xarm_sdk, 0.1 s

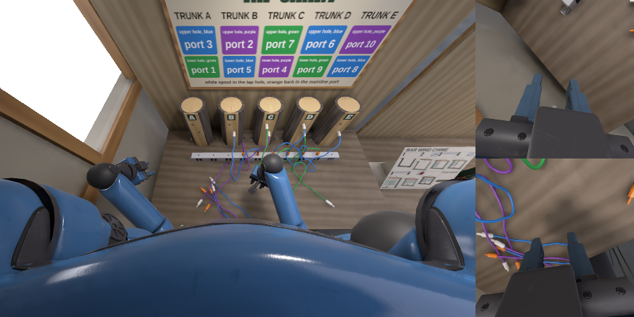R 345 -92 1017, 3 13 -99, -46 -88 -13, 36. L 373 381 1120, 49 1 -87, -74 -53 -42, 36. Base. Head 0 62. Camera 95 0 1738, 47 0 -88, 0 -100 0
right.set_servo_cartesian([345.3, -91.7, 1017.4, -172.7, 1.7, -27.1])
right.set_gripper_position(322)
left.set_servo_cartesian([372.7, 381.3, 1119.6, -154.4, -14.5, -61.3])
left.set_gripper_position(327)
base.move(0.0, 0.0, 0.0)
head.move(0.0, 62.0)

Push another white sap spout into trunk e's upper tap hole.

right.set_servo_cartesian([346.1, -68.8, 1013.4, -171.7, 2.0, -12.9])
left.set_servo_cartesian([372.6, 381.3, 1119.6, -154.4, -14.5, -61.3])
